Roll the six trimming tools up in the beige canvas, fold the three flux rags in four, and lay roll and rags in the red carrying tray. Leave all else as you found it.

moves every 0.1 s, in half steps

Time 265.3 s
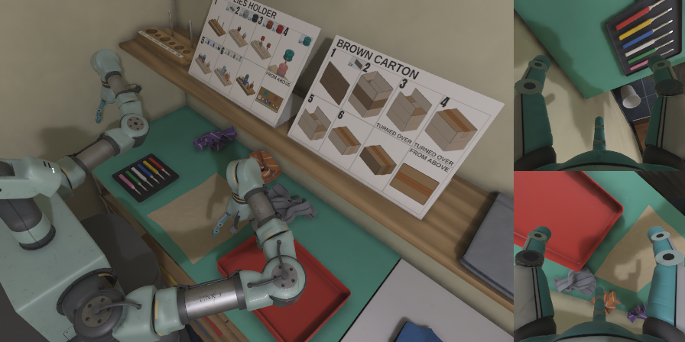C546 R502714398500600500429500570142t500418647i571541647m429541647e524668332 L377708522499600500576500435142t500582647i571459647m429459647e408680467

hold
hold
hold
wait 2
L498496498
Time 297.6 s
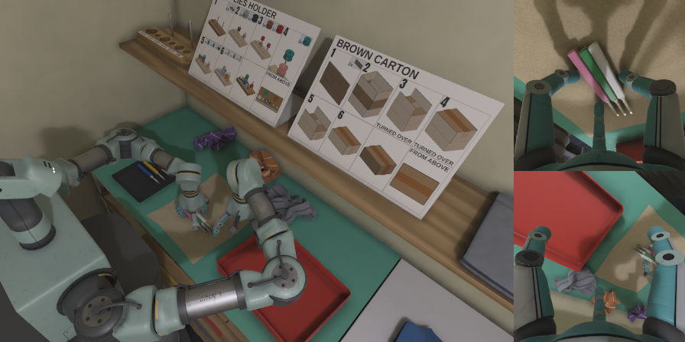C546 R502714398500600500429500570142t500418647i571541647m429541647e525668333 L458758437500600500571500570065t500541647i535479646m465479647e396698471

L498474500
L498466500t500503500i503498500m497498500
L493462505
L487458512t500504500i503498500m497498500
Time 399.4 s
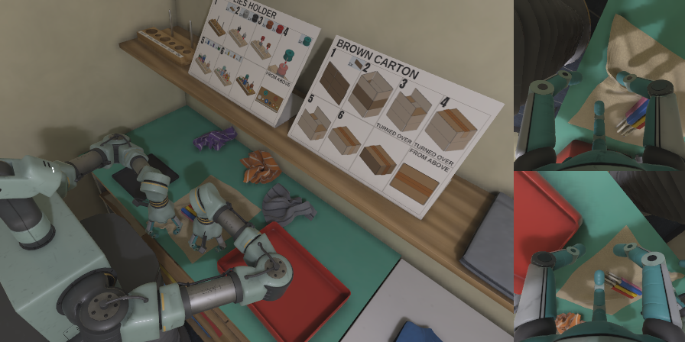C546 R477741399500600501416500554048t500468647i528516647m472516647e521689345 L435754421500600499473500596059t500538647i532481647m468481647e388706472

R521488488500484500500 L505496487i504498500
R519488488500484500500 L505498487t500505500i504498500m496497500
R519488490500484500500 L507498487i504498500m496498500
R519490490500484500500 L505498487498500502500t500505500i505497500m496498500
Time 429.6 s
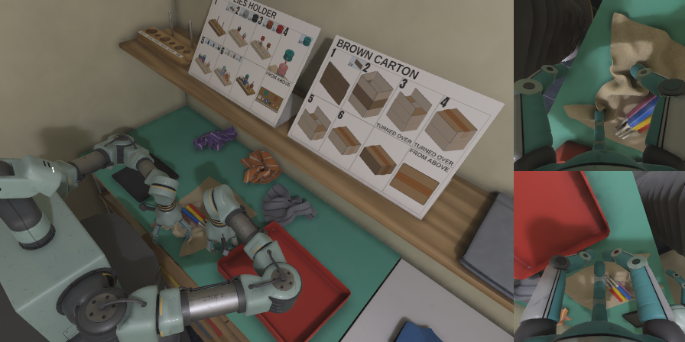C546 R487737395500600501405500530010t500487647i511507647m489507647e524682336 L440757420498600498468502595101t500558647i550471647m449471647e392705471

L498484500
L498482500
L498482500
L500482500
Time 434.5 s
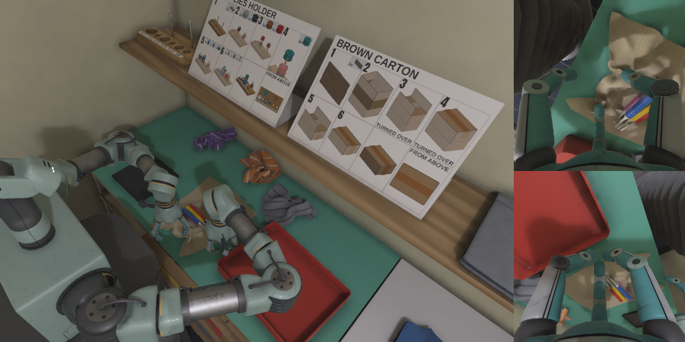C546 R487737395500600501405500530010t500487647i511507647m489507647e524682336 L441753420499600499468501595073t500545647i538478647m461478647e393702471

L500500500t500503500i502499500m498498500
L500500500t500504500
L500502500500500498500t500503500i505497500m496498500
Lt500504500i505497500m495497500
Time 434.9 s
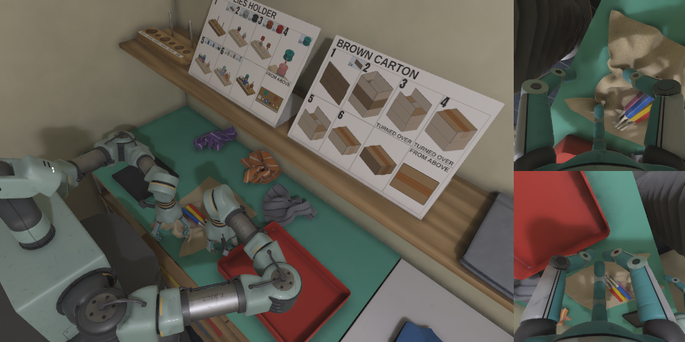C546 R487737395500600501405500530010t500487647i511507647m489507647e524682336 L441753420499600499468501595077t500547647i540477647m460477647e393702471

L500502498m496498500
L500502498t500506500i505497500m495497500
L500502498502500498500t500503500
L500502500t500505500i505497500m495498500
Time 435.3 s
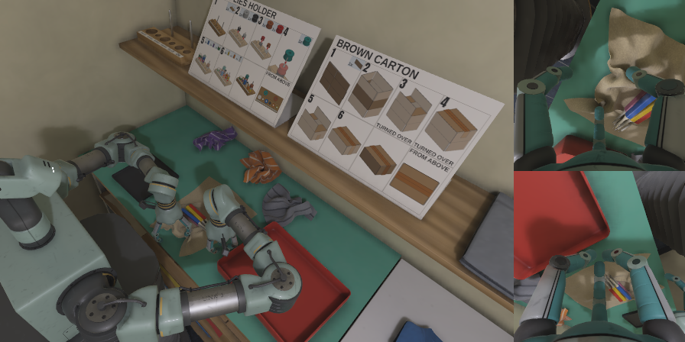C546 R487737395500600501405500530010t500487647i511507647m489507647e524682336 L441754420500600499468501595088t500552647i545474647m455474647e393703471

L500502500m496498500
L500502500t500505500i505497500m495497500
L498502498t500504500
L498504498t500505500i504498500m496497500
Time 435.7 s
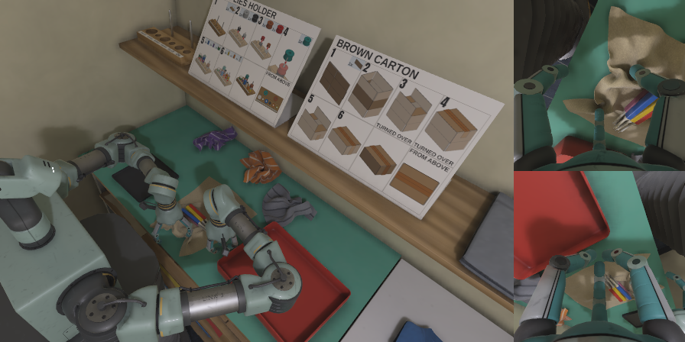C546 R487737395500600501405500530010t500487647i511507647m489507647e524682336 L441755420500600500468500595099t500558647i550471647m450471647e394703471

Li503498500
L498504500t500505500i504498500m496498500
L500504500t500503500
L498504500t500503500i503498500m497498500
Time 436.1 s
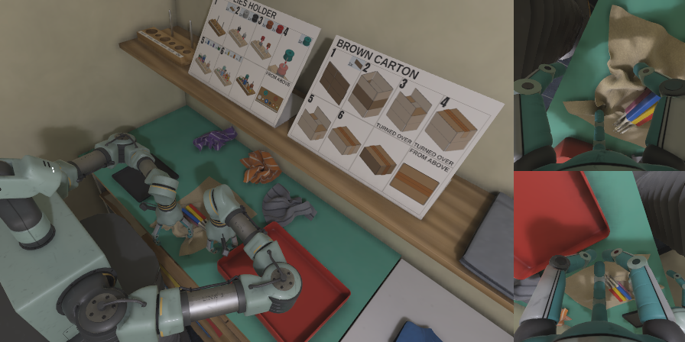C546 R487737395500600501405500530010t500487647i511507647m489507647e524682336 L441756420500600500468500595109t500563647i554469647m446469647e393703471

L498504500m498499500
L498506500
L498508500
L498508500
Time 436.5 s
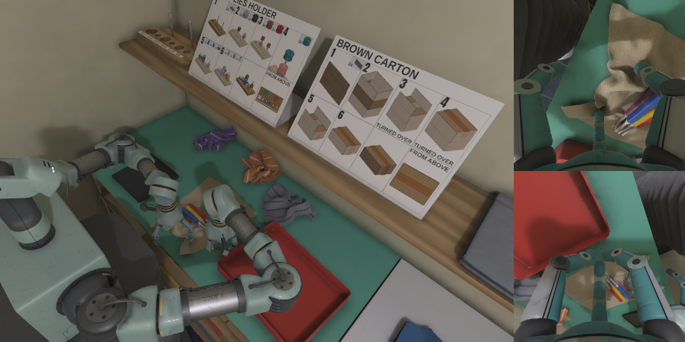C546 R487737395500600501405500530010t500487647i511507647m489507647e524682336 L441757420500600500468500595111t500564647i555468647m445468647e393704470

L498506500
L498504500
hold
hold
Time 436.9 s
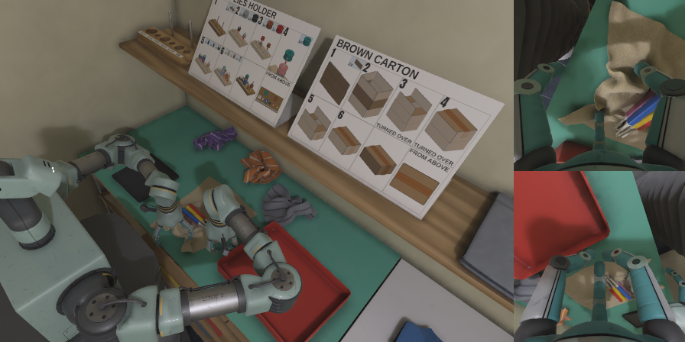C546 R487737395500600501405500530010t500487647i511507647m489507647e524682336 L441758420500600500468500595111t500564647i555468647m445468647e393705470

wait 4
Lt500498500i498501500m502501500
Lt500492500i492505501m508505501
L500498500t500485500i483510500m517510500
Lt500481499i478513499m522513499
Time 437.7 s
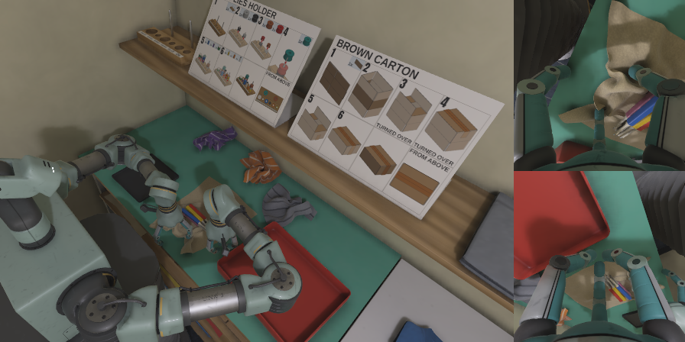C546 R487737395500600501405500530010t500487647i511507647m489507647e524682336 L441758420500600500468500595094t500556647i547473647m453473648e393705470

Lt500484498i482511497m518511497
Lt500490499i490506498m510506498
L500496500t500495499i497502499m503502499
Lt500502501i504498501m496497501
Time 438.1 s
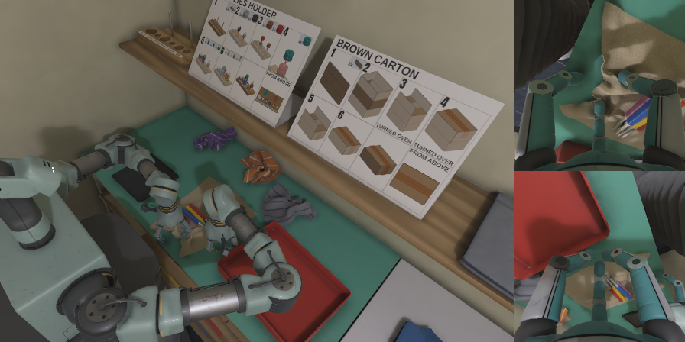C546 R487737395500600501405500530010t500487647i511507647m489507647e524682336 L442758421500600500468500595057t500539646i531482645m469483645e393705470

L500498502t500511501i512493502m488493502
Lt500516501i517490501m483490501
Lt500513500
L498498500
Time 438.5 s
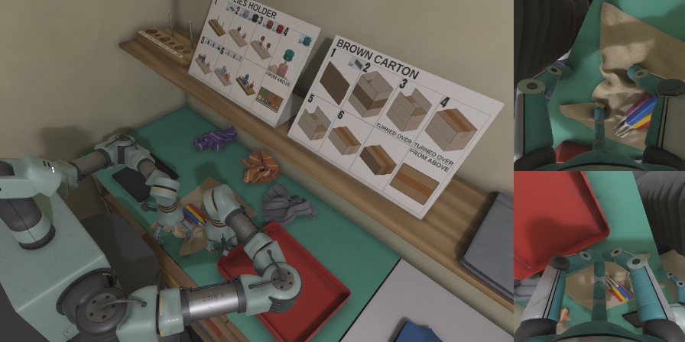C546 R487737395500600501405500530010t500487647i511507647m489507647e524682336 L442758421500600500468500595092t500555647i547473647m454473647e393705470

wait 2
Lt500498500i499501500m501501500
Lt500494500i493504500m506504500
L500498500t500490500i488507500m512507500
Lt500489499i486507499m514507499
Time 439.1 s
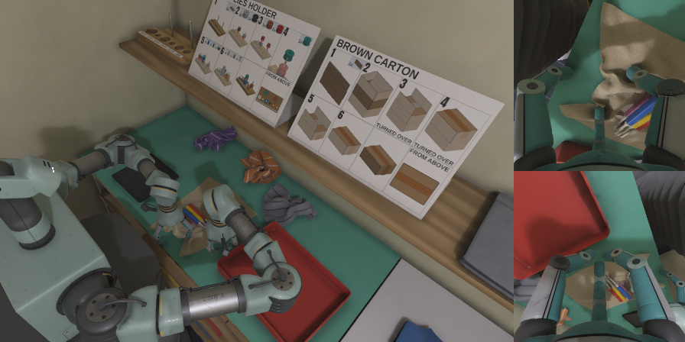C546 R487737395500600501405500530010t500487647i511507647m489507647e524682336 L442758421500600500468500595082t500551647i542476646m457476647e393705470

Li491505499m509505499
Lt500498500i498501500m502501500
L500496500t500504501i506497501m494497501
Lt500507501i510494501m490495501
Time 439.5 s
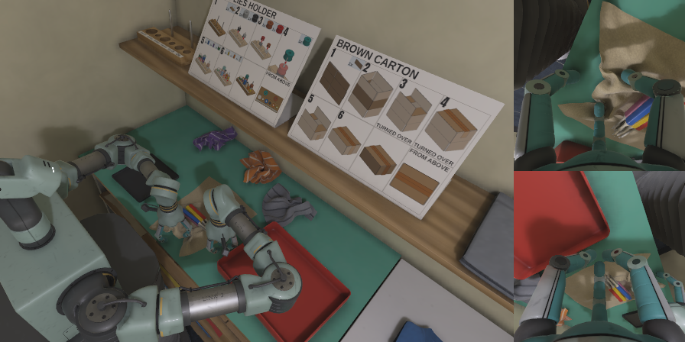C546 R487737395500600501405500530010t500487647i511507647m489507647e524682336 L442758421500600500468500595069t500545646i536479646m464479646e393705470

Lt500506500m492495500
L498498500m495497500
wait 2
Lt500499500m501500500
L500498500t500493500i492505499m508505499
